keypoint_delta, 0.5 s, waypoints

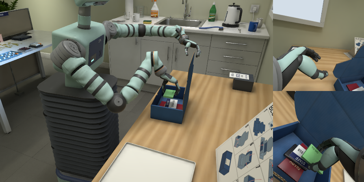R 175 549 994, 1 100 -2, 94 -2 -35, 46, tips 13 6 104, 18 65 105, 4 66 105. L 329 426 1238, -16 58 -80, -98 -1 19, 43, tips 13 -12 104, 17 -67 105, 3 -68 105. Base. Camera 658, 0 48 88, 100 1 0

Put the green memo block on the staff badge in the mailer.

R510566513515499496488500508t501514499i500492499m500495499 L499500499497500501505500500t500500500i500500500m500501500 B500500500
